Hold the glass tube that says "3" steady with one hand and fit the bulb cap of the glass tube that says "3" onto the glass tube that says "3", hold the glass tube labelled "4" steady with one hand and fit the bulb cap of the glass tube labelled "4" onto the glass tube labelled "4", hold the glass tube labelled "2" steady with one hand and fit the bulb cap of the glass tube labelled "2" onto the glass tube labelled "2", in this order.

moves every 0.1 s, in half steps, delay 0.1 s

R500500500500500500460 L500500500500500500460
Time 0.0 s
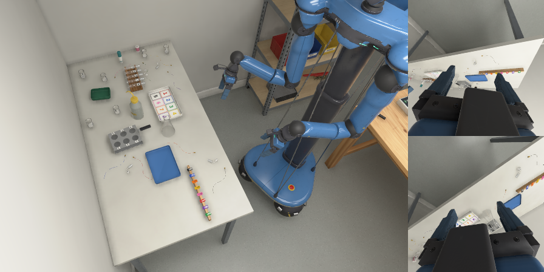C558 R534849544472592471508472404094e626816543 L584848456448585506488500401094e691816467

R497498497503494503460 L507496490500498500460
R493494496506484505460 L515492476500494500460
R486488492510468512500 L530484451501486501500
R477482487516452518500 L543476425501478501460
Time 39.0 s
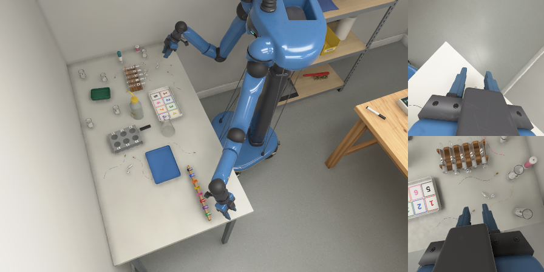C558 R448866643451587493475494597030e539864640 L531882379534590474438501421043e542840467

B503518419
B502518419
B502518421
B502518423
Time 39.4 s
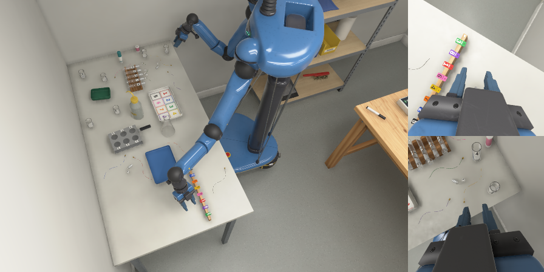C558 R466866668451587505500494600030e553864643 L481882392527590467421501439043e514840474

B502518426
B502517429
B502515433
B502514438
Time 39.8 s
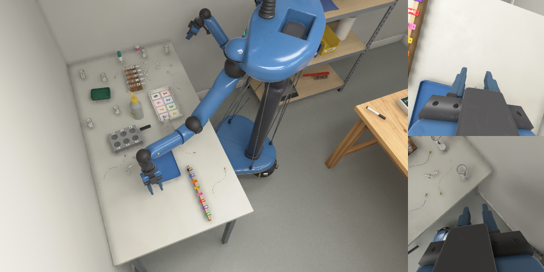C558 R486866685454587516522494597030e566864642 L440883413519590461409501458043e490840486

B502513444
B501512450
B501510457
B501508464
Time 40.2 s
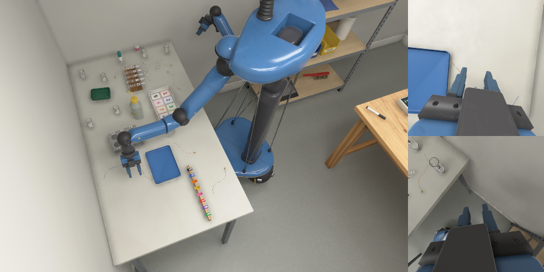C558 R503866695457587523537494593030e575864639 L414882434513590459404501473043e475840498

B501507471
B500505478
B500503486
hold
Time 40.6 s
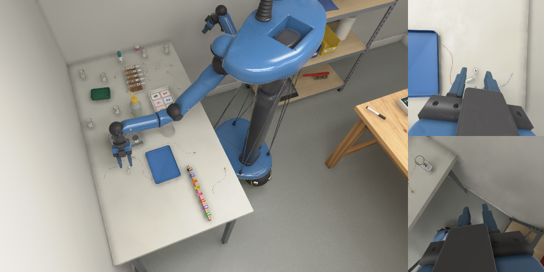C558 R511866699458587526544494590030e578864638 L404882444510590458402501480043e470840504

hold
hold
hold
L501514499
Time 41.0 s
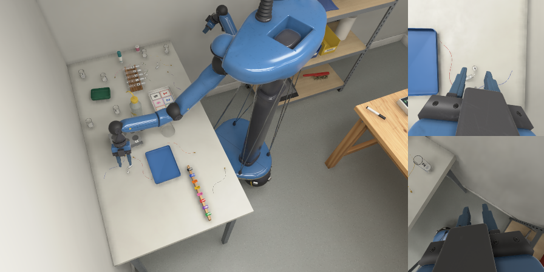C558 R511866699458587526544494590030e578864638 L404882444509590458402501480043e469840504

L501528496
L501540496501498499500
L501544496
L503528497
